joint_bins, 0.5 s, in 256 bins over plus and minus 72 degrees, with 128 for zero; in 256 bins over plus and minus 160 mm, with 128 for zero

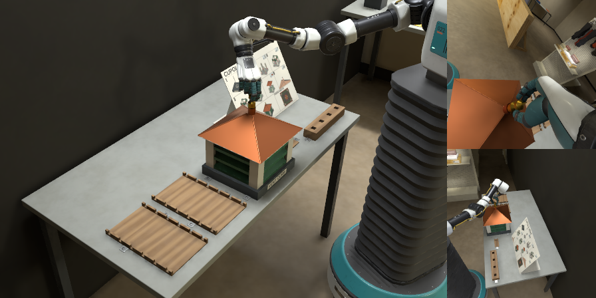R joints 68 19 40 45 -104 -78, 613 -317 329, 0 0 -100, 27 96 0, 24, tips 15 27 124, 23 66 125, 6 67 125, -10 40 66, -21 39 59. Torso joints 458. Base. Camera 1499 984 1222, -41 -70 -58, -86 50 1

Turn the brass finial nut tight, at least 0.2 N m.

118 130 146 131 130 145 12 128 132 128 128 125 128 128 124 128 128 128 128 128 128 128 128 128 128 128
